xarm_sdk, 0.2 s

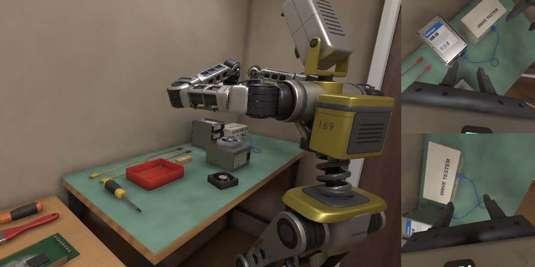R 577 -91 1034, 19 -10 -98, -51 -86 -1, 69. L 484 98 1060, 44 -22 -87, -45 -90 0, 44. Base. Camera -498 608 1184, 91 -35 -23, -34 -94 5
right.set_servo_cartesian([577.0, -91.2, 1033.7, -179.7, -12.3, -31.0])
right.set_gripper_position(532)
left.set_servo_cartesian([483.6, 98.4, 1060.3, -180.0, -29.7, -26.4])
left.set_gripper_position(338)
base.move(0.0, 0.0, 0.0)

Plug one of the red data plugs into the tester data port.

right.set_servo_cartesian([577.2, -91.3, 1033.5, -179.7, -12.2, -30.9])
left.set_servo_cartesian([483.7, 98.5, 1060.0, -180.0, -29.6, -26.3])
base.move(1.0, 0.0, 0.6)
